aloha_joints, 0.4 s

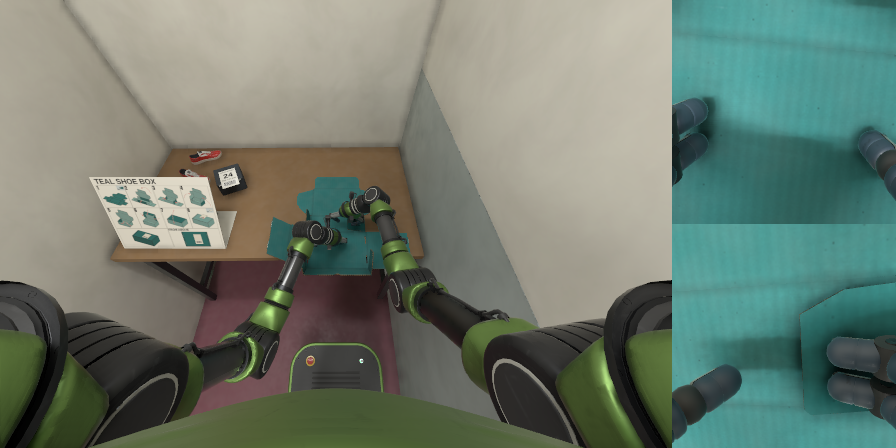R joints -8 26 62 49 -74 85, 651 -39 24, 19 15 -97, 3 -99 -15, 46, tips 0 -32 130, 12 31 130, -12 31 132. L joints -18 5 91 32 -68 97, 551 29 21, 34 4 -94, 1 -100 -4, 92, tips 0 55 145, 12 -53 147, -12 -54 146. Torso joints 665. Base. Head 0 57. Camera 100 0 857, 54 0 -84, 0 -100 0
[-0.322, 0.088, 1.584, 0.558, -1.188, 1.689, 0.73, 0.000, 0.055, 0.145, 0.012, -0.053, 0.147, -0.012, -0.054, 0.146, -0.146, 0.446, 1.074, 0.852, -1.299, 1.486, 0.36, 0.000, -0.032, 0.130, 0.012, 0.031, 0.130, -0.012, 0.031, 0.132, 0.665, 0.000, 0.000, 0.000, 0.000, 0.996]

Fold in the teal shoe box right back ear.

[-0.316, 0.089, 1.558, 0.573, -1.172, 1.664, 0.61, 0.000, 0.055, 0.145, 0.012, -0.053, 0.147, -0.012, -0.045, 0.148, -0.128, 0.466, 1.119, 0.784, -1.379, 1.563, 0.37, 0.000, -0.032, 0.129, 0.012, 0.031, 0.130, -0.012, 0.033, 0.132, 0.664, 0.000, 0.000, 0.000, -0.001, 0.996]
